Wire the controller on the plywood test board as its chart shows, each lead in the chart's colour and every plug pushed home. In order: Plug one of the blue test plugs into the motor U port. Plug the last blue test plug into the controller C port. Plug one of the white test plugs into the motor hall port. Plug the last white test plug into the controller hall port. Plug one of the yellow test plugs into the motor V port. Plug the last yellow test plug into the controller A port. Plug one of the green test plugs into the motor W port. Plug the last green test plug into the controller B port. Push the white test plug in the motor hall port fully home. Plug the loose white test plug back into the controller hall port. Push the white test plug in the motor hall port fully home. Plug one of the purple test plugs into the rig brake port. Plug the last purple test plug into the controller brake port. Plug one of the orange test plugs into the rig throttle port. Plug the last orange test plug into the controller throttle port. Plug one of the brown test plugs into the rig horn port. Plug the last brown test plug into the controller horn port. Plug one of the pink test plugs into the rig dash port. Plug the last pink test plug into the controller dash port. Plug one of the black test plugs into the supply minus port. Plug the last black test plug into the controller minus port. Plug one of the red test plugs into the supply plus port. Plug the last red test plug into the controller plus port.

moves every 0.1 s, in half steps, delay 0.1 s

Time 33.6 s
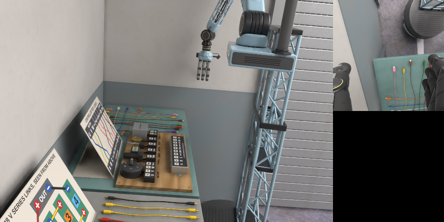C519 R577619811500600500486500401152t500408676i530590678m500590678r470590678e618446780

hold
E505500
E519501
E539503
E564504
E588506
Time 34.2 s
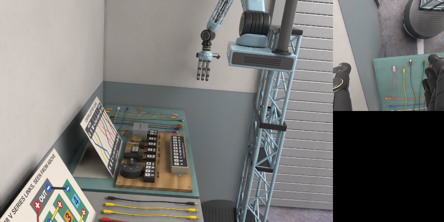C519 R578619811500600500486500401152t500408676i530590678m500590678r470590678e618446780

E610507
E630509
E648510
E663511
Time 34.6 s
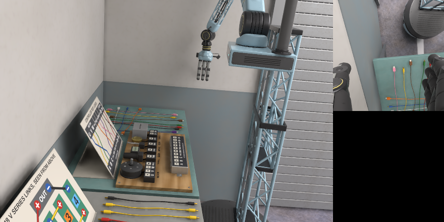C519 R578619811500600500486500401152t500408676i530590678m500590678r470590678e618446780

E673512
E680512
E683512
E682512
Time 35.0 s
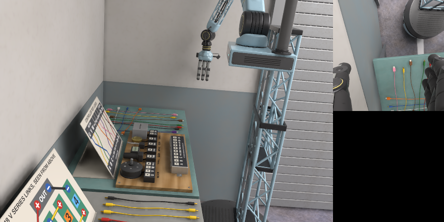C519 R578619811500600500486500401152t500408676i530590678m500590678r470590678e618446780

E677512
E668511
E655510
E639509
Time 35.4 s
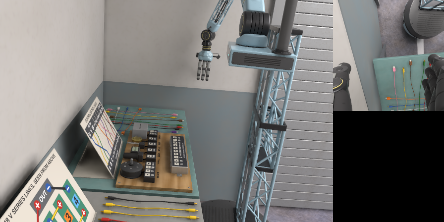C519 R578619811500600500486500401152t500408676i530590678m500590678r470590678e618446780

E620508
E599507
E575505
E549503
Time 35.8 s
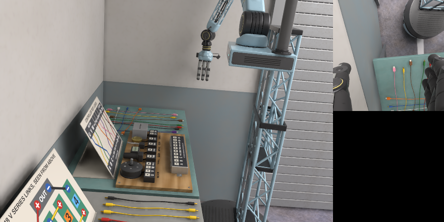C519 R578619811500600500486500401152t500408676i530590678m500590678r470590678e618446780

hold
hold
hold
hold
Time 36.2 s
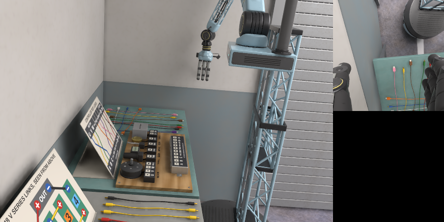C519 R578619811500600500486500401152t500408676i530590678m500590678r470590678e618446780

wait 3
Ri500502499r500502499
Ri500510495r500510495
Ri500520490r500520490
Ri500523487r500523487
Ri500524484r500524484
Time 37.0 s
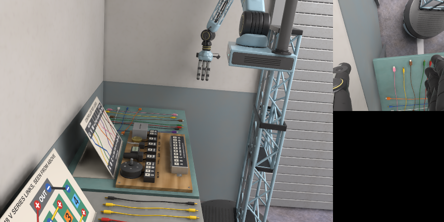C519 R578619811500600500486500401152t500408676i530599674m500590678r470599674e618446780

hold
Ri500511491r500511491
Ri500505496r500505496
hold
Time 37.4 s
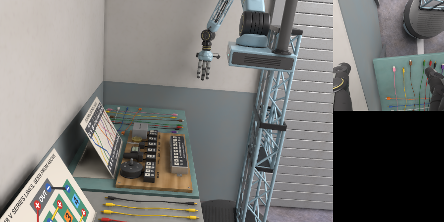C519 R578619811500600500486500401152t500407676i530622659m500590678r470622659e618446780

R501498491t500503500m500497500
R502496475t500507500m500494500
R505494453t500509500m500491500
R506490432t500510500m500490500
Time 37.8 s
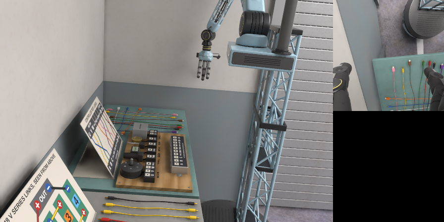C519 R578619809500600500485500401152t500410676i530625657m500587679r470625657e617445779

R507488413t500510499m500490499
R507486402t500509499m500489499
R508486400t500507500m500490500
R509488415t500506500m500490500
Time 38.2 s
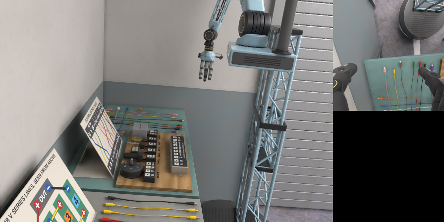C519 R579617791500600500485500401127t500423676i530625657m500573678r470625657e607437771

R506490432t500506500m500489500
R504494450t500507500m500488500
R505496467t500508500m500488500
R503498485t500508500m500488500
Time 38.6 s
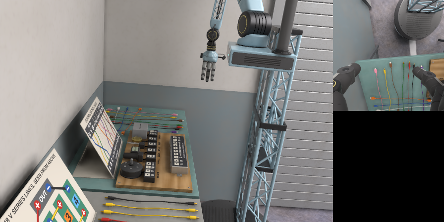C519 R581614776499600500485500401108t500429676i530625657m500561678r470625657e594431763

Rt500509500m500488500
R500502500t500509500m500488500
Rt500509500m500489500
Rt500509500m500489500
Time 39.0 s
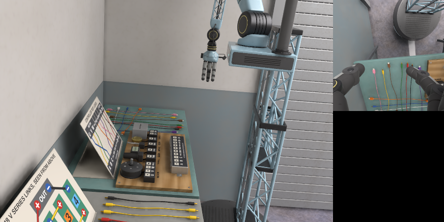C519 R581614774500600500485500401085t500438676i530625657m500546678r470625657e593430762

Rt500509500m500488500
Rt500509500m500488500
Rt500510500m500488500
Rt500511500m500488500
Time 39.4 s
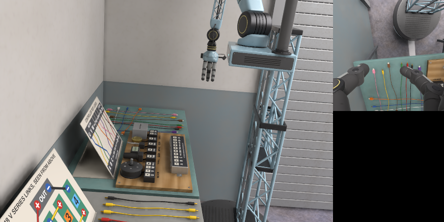C519 R581614774500600500485500401061t500448676i530625657m500533678r470625657e593431762

Rt500512500m500495500
Rt500512500m500495500
Rt500512500m500497500
Rt500513499
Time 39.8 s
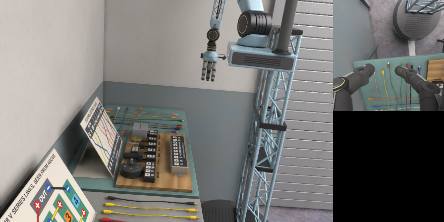C519 R581614774500600500485500401040t500460676i530625657m500523678r470625657e593431762

Rt500513499
Rt500503499m500495499
Rt500508497i500497503m500486495r500497503
Rt500502500i500499500m500501500r500499500 B500500502
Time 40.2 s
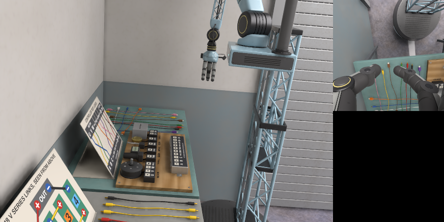C519 R581614774500600500485500401024t500473676i530625657m500520678r470625657e593431762

Rt500504500i500500499m500504501r500500499 B498500509
Rt500502501i500502498r500502498 B496500521
Rt500502500i500501500m500496499r500501500 B494500533
Rt500499501i500501500m500501501r500501500 B492500543
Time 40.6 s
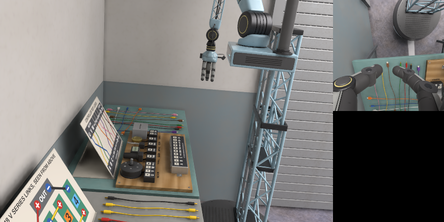C519 R579614772500600500488500401020t500476675i530624657m500519678r470624657e592431761

R498500499t500501501 B491500552
Rm500504501 B489499560
Rt500501500 B488499567
B487499571
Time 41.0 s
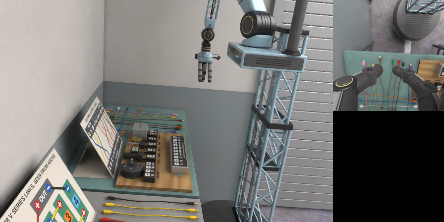C519 R569614763500600500503500400019t500477676i530625657m500519678r470625657e583431754

B486499573
R499500498 B486499574
B487499573
B487499570
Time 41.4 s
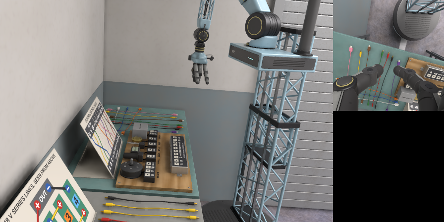C519 R558614747500600500525500403020t500477676i530625657m500521678r470625657e573431741

B488499565
B489499558
B491499549
R500500500 B493500540
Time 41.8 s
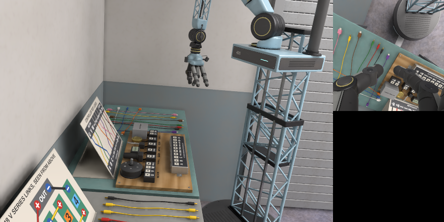C519 R551614730500600500543500410020t500477676i530625657m500521678r470625657e567431727

B495500529
R501500502 B497500518
B497500508
R501500502 B493500500
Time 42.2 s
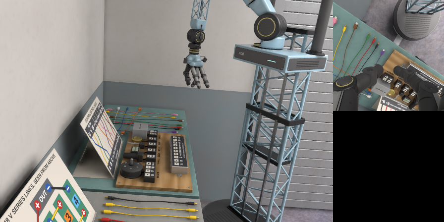C519 R549614723500600500551500414020t500477676i530625657m500521678r470625657e565431721

B483500495
B471500491
R505498503 B460500489
B451500486
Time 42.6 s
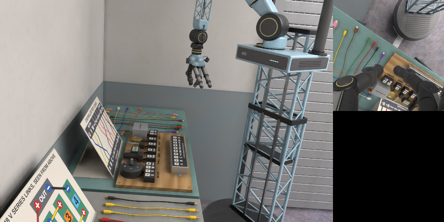C519 R554614727500600500551500414020t500477676i530625657m500521678r470625657e571431725

B444501484
B438501483
B435501484
B434501484
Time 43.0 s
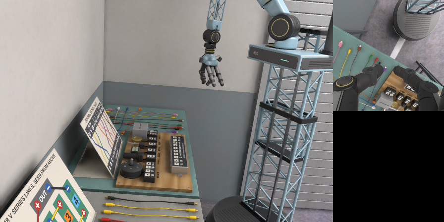C519 R577614743500600500547500412020t500477676i530624657m500521678r470624657e594431741

B435501483
B438501484
B445501486
B453501489
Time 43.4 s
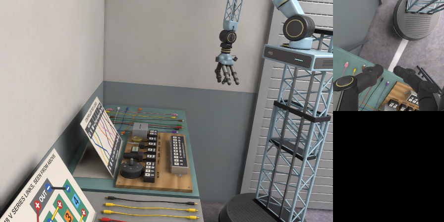C519 R601614758500600500543500410020t500477676i530624657m500521678r470624657e621431757

B462500491
B473500494
B485500496
hold
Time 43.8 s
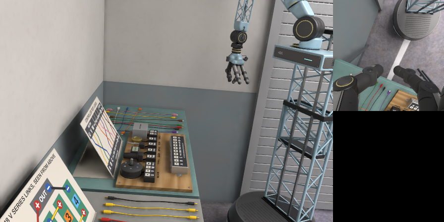C519 R622614770500600500540500408020t500477676i530624657m500521678r470624657e638431767

hold
hold
hold
hold
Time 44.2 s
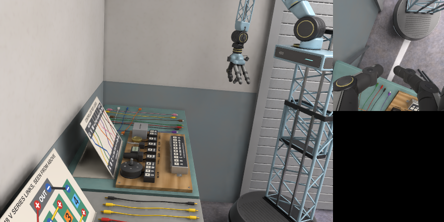C519 R622614771500600500540500408020t500477676i530624657m500521678r470624657e639431767

hold
hold
E493499
E477497
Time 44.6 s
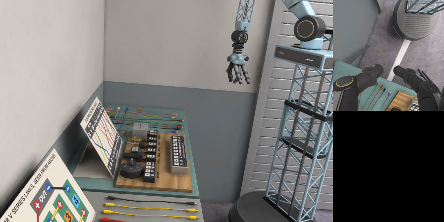C519 R622614771500600500540500408020t500477676i530624657m500521678r470624657e639431767

E456493
E433490
E410486
E388483
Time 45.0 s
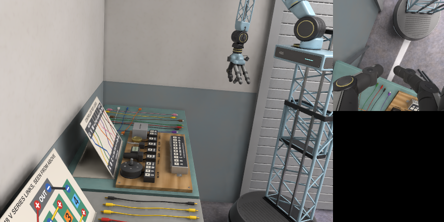C519 R622614771500600500540500408020t500477676i530624657m500521678r470624657e639431767

E369480
E352478
E338476
E327474
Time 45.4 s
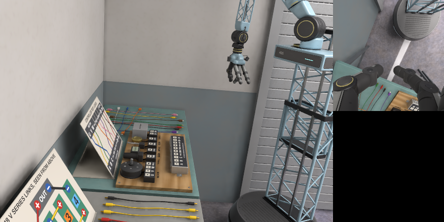C519 R622614771500600500540500408020t500477676i530624657m500521678r470624657e639431767

E319473
E315472
E314472
E317472
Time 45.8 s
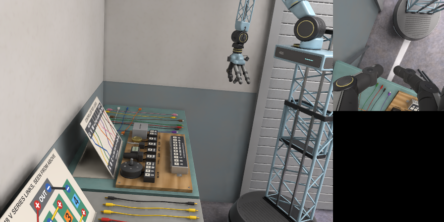C519 R622614771500600500540500408020t500477676i530624657m500521678r470624657e639431767

E324473
E334475
E347477
E362479
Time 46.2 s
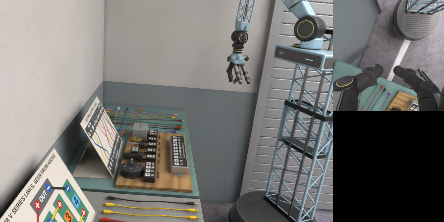C519 R622614771500600500540500408020t500477676i530624657m500521678r470624657e639431767

E380482
E401485
E424488
E448492
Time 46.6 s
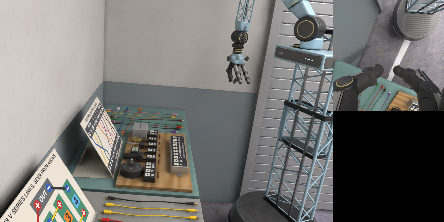C519 R622614771500600500540500408020t500477676i530624657m500521678r470624657e639431767

hold
hold
hold
hold
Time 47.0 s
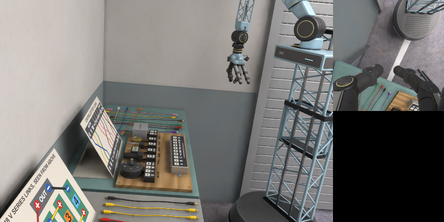C519 R622614771500600500540500408020t500477676i530624657m500521678r470624657e639431767

hold
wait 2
R489494482
R478488462
R467480440
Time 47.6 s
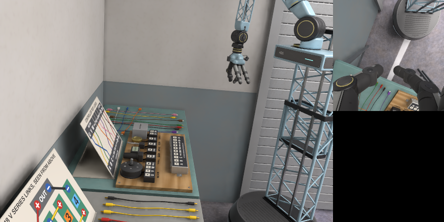C519 R621613768500600500540500408020t500477676i530624657m500521678r470624657e639430766

R456474424
R447470410
R445468404
R449470412
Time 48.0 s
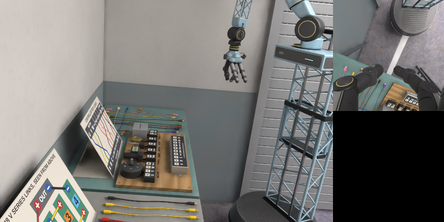C519 R611608751500600500540500408020t500477676i530624657m500521678r470624657e636426756

R459476426
R470482446
R478488462
R489494480
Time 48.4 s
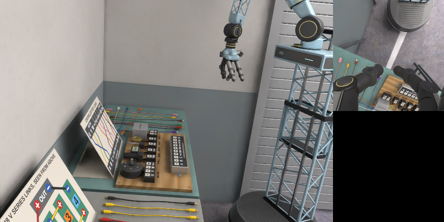C519 R603603737500600500540500408020t500477676i530624657m500521678r470624657e635423747

hold
hold
hold
hold
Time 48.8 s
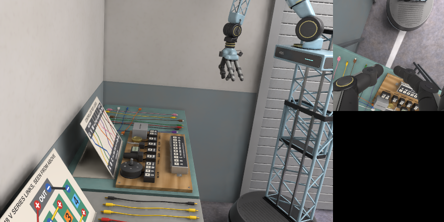C519 R602602736500600500540500408020t500477676i530624657m500521678r470624657e635423746

hold
hold
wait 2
R500500502502498500500
R503500503501496498500
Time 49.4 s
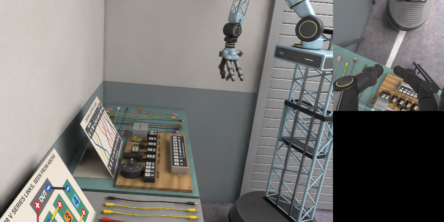C519 R602602736500600500540500408020t500477676i530624657m500521678r470624657e635423746

R503502503503496497500
R504502507504496499500
R503500505504494499500
R503500505505494497500
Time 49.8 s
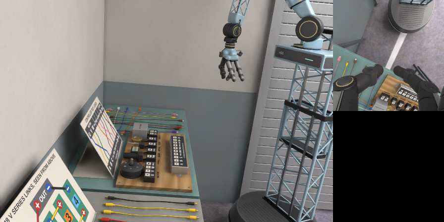C519 R603603737501600502543501410020t500477676i530624657m500521678r470624657e634423745

R504502509507492496500
R502502510507492496500
R504500509507492496500e495502495
R505500513507490496500e494502493
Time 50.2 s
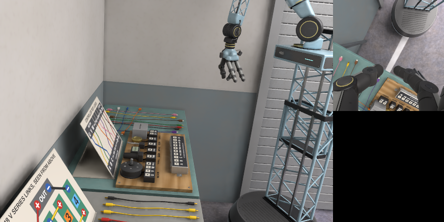C519 R603603739503600506548504412020t500477676i530624657m500521678r470624657e633423742

R506500515509490496500e492502485
R503500514509488496500e491502482
R502498516511488495500e491502480
R500498518511488495500
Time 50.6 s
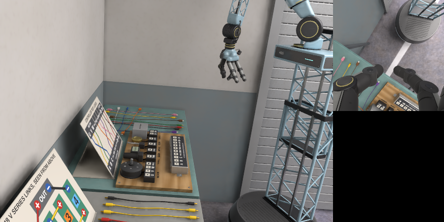C519 R605603742506599513555507417020t500477676i530624657m500521678r470624657e631423740

R501498520513486495500
R499496521513486495500
R499494521515486494500
R498492525515484494500
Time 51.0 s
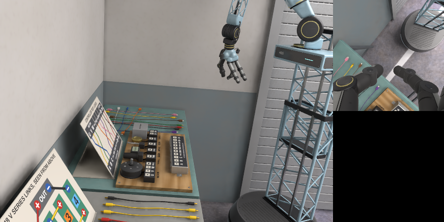C519 R605603746508597522563512423020t500477676i530624657m500521678r470624657e629424736

R494492526517482496500
R490490527517482496500
R490488525517482496500
R486486526520482497500
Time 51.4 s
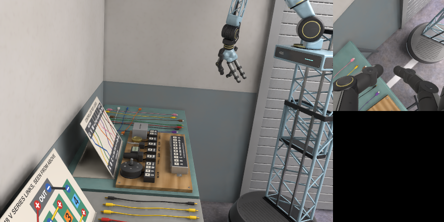C519 R603601752508594534573518434020t500477676i530624657m500521678r470624657e627424730

R482484529520482497500
R478480528522480497500
R476478527522480499500
R472476528522480499500e490502459
